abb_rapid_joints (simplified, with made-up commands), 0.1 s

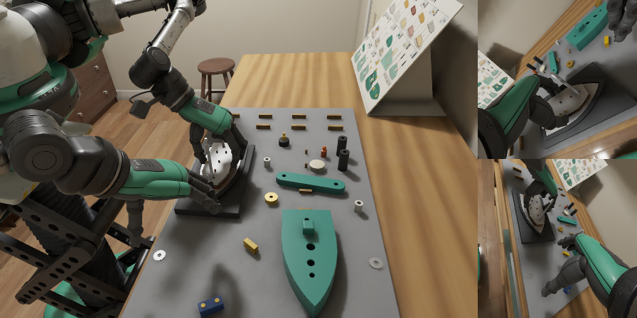R joints 104 81 -95 129 91 -53 0, 427 -196 95, 0 0 -100, 68 74 0, 96, tips 15 -12 123, 21 106 124, 4 106 125, -13 107 122, -28 104 102. L joints 105 30 -103 122 52 -83 96, 448 10 52, 2 3 -100, -100 2 -2, 52, tips 15 -13 125, 24 -79 126, 6 -79 125, -10 -43 56, -22 -42 51. Torso joints 229. Base. Camera 615 -492 442, -19 78 -60, 98 18 -9
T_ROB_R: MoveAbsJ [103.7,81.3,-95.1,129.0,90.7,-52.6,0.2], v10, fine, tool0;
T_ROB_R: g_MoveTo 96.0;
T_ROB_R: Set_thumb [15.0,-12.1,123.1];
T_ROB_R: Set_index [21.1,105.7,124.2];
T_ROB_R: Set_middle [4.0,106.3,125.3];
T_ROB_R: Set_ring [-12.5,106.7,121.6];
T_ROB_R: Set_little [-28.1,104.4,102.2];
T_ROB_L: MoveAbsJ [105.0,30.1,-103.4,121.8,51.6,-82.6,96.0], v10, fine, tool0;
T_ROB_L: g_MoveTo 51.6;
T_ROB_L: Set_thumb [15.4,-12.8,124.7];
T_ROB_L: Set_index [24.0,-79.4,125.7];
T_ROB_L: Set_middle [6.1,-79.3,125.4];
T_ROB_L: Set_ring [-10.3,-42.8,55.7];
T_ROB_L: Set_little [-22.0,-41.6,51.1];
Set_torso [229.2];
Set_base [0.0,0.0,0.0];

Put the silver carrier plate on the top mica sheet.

T_ROB_R: MoveAbsJ [103.8,81.2,-95.1,129.0,90.6,-52.7,0.3], v10, fine, tool0;
T_ROB_R: Set_thumb [14.9,-12.0,123.1];
T_ROB_L: MoveAbsJ [104.6,30.5,-103.7,122.2,50.9,-82.2,96.6], v50, fine, tool0;
T_ROB_L: g_MoveTo 36.6;
T_ROB_L: Set_thumb [16.1,-24.6,123.4];
T_ROB_L: Set_index [22.8,-72.8,125.5];
T_ROB_L: Set_middle [6.0,-73.9,124.4];
T_ROB_L: Set_ring [-10.6,-42.2,56.0];
T_ROB_L: Set_little [-21.2,-40.8,51.8];
Set_base [0.0,-0.1,0.0];
